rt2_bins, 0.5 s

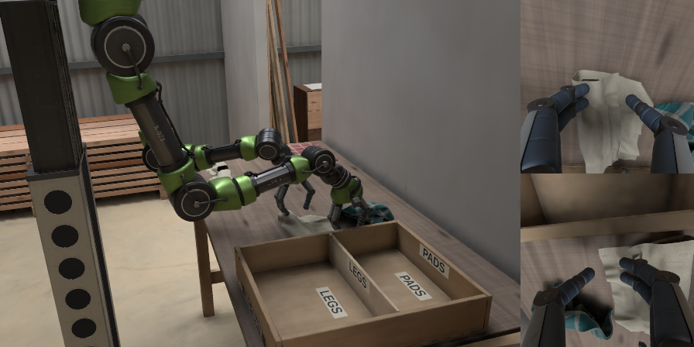R 633 -169 59, 13 0 -99, -99 0 -13, 35, tips 0 -27 145, 12 25 147, -12 25 147. L 538 29 51, 4 1 -100, 100 5 4, 52, tips 0 35 146, 12 -33 147, -12 -34 147. Base. Camera 96 -1283 685, 23 91 -35, 96 -26 -4

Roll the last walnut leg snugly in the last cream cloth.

0 103 134 133 128 143 128 131 128 124 128 128 132 128 128 133 128 123 127 134 127 137 128 125 128 128 128 128 127 127 128 130 128 128 128 128
